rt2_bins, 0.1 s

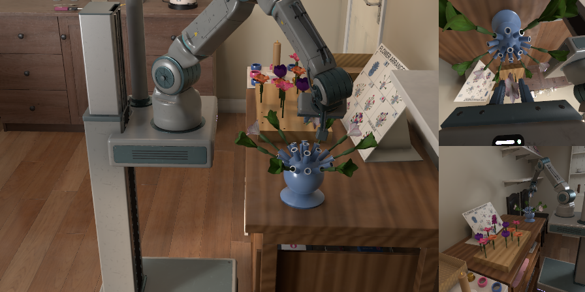R 435 -231 281, -5 74 -67, -100 -2 6, 29. Base. Camera 242 -1600 889, -3 89 -45, 100 4 0

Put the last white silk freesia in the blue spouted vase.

0 128 109 123 126 125 127 209 128 128 128
